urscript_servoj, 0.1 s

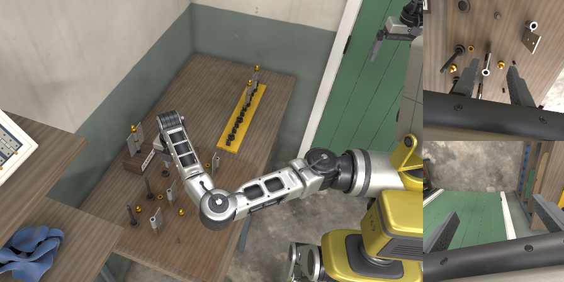R joints 151 -2 -126 59 -22 101 -134, 403 -4 478, 0 0 -100, 0 100 0, 110. L joints 92 124 -83 94 -90 99 -46, 138 639 190, 1 0 -100, -27 -96 0, 42. Torso joints 423. Base. Camera -503 453 1082, 65 7 -76, 11 -99 0
servoj([2.6405, -0.0263, -2.2056, 1.0228, -0.3900, 1.7693, -2.3453]) # right
rq_move(0) # right
servoj([1.5999, 2.1629, -1.4428, 1.6391, -1.5698, 1.7213, -0.7949]) # left
rq_move(157) # left
set_torso([0.423])
set_base([0.000, 0.000, 0.0000])

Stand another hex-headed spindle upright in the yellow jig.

servoj([2.6406, -0.0262, -2.2059, 1.0244, -0.3905, 1.7680, -2.3448]) # right
servoj([1.5952, 2.1886, -1.4495, 1.4505, -1.6020, 1.7039, -1.0193]) # left
set_base([0.000, 0.000, -0.0001])
